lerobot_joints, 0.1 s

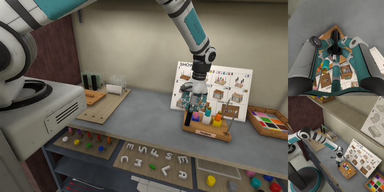R joints 48 49 82 -1 50 -43, 475 -461 143, -3 0 -100, 100 -7 -2, 24, tips 0 -22 148, 19 -7 147, 11 16 147, -11 16 147, -19 -7 147. Torso joints 824. Base. Camera -138 -354 486, 87 19 -46, 25 -97 6
{"j1.pos": 47.6, "j2.pos": 49.2, "j3.pos": 82.0, "j4.pos": -1.5, "j5.pos": 49.6, "j6.pos": -42.8, "grip.pos": 15, "thumb_x.pos": 0.0, "thumb_y.pos": -22.3, "thumb_z.pos": 148.1, "index_x.pos": 19.1, "index_y.pos": -6.5, "index_z.pos": 146.5, "middle_x.pos": 11.0, "middle_y.pos": 15.7, "middle_z.pos": 147.3, "ring_x.pos": -10.7, "ring_y.pos": 15.7, "ring_z.pos": 147.5, "little_x.pos": -19.4, "little_y.pos": -6.7, "little_z.pos": 146.9, "t1.pos": 824.1, "forward.pos": 0.0, "left.pos": 0.0, "turn_left.pos": 0.0}

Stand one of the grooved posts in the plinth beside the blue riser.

{"j1.pos": 47.6, "j2.pos": 49.2, "j3.pos": 82.1, "j4.pos": -1.5, "j5.pos": 49.6, "j6.pos": -42.9, "grip.pos": 16, "thumb_x.pos": 0.0, "thumb_y.pos": -22.2, "thumb_z.pos": 147.0, "index_x.pos": 19.5, "index_y.pos": -7.0, "index_z.pos": 146.0, "middle_x.pos": 11.9, "middle_y.pos": 16.6, "middle_z.pos": 147.2, "ring_x.pos": -11.1, "ring_y.pos": 15.7, "ring_z.pos": 147.2, "little_x.pos": -19.8, "little_y.pos": -6.6, "little_z.pos": 146.4, "t1.pos": 824.0, "forward.pos": 0.0, "left.pos": 0.1, "turn_left.pos": 0.0}
